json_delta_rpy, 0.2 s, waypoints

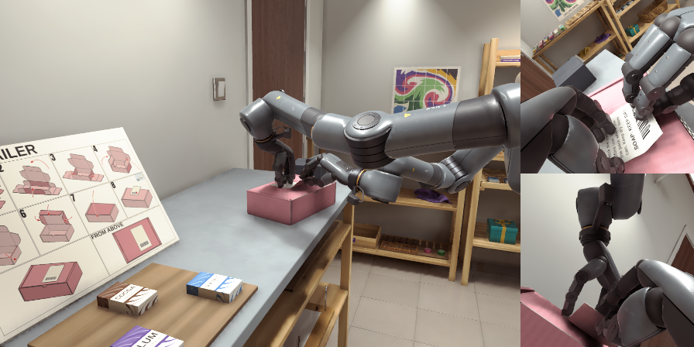R 598 26 962, 85 -17 -50, 50 -9 86, 0, tips 16 38 123, 24 54 124, 6 55 123, -13 52 120. L 666 28 946, -7 -1 -100, 1 100 -1, 29, tips 17 -23 123, 26 -69 124, 6 -69 124, -15 -70 121. Base. Camera 183 1025 1240, 48 -85 -24, -87 -49 -1

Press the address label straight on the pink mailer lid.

{"right": {"position": {"x": 0.9, "y": 0.1, "z": 0.2}, "rotation": {"roll": 0.0, "pitch": 0.1, "yaw": 0.0}, "grip": 0.21, "thumb": {"thumb_x": 0.5, "thumb_y": -11.4, "thumb_z": -0.2}, "index": {"index_x": 1.1, "index_y": 10.3, "index_z": 1.1}, "middle": {"middle_x": 0.0, "middle_y": 9.0, "middle_z": 1.0}, "ring": {"ring_x": -1.3, "ring_y": 11.4, "ring_z": 0.5}}, "left": {"position": {"x": 0.8, "y": 1.8, "z": -6.1}, "rotation": {"roll": 0.4, "pitch": 0.2, "yaw": 0.2}, "grip": 0.33, "thumb": {"thumb_x": 0.0, "thumb_y": 0.2, "thumb_z": 0.0}, "index": {"index_x": 0.0, "index_y": -3.0, "index_z": 1.0}, "middle": {"middle_x": 0.0, "middle_y": -2.6, "middle_z": 2.0}, "ring": {"ring_x": -0.4, "ring_y": 0.1, "ring_z": 0.0}}, "base": {"forward": -0.2, "left": 0.0, "turn_left": -0.1}}
